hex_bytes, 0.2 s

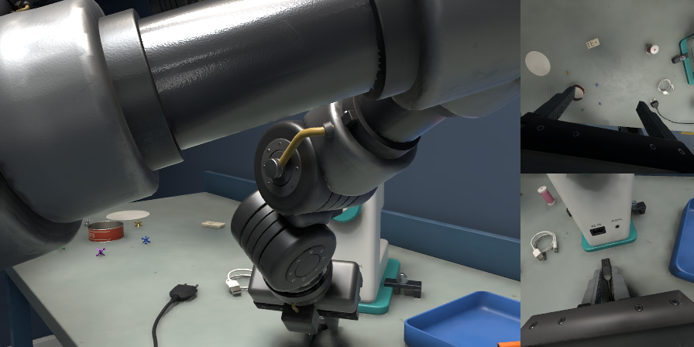R 68 272 608, 24 68 69, 94 0 -33, 18. L -151 39 997, 0 100 0, 48 0 -88, 110. Base. Camera 288, 0 16 99, 100 2 0

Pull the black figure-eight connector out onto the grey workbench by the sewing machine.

7FC80280B800800800AC6800800800800800800000800800800
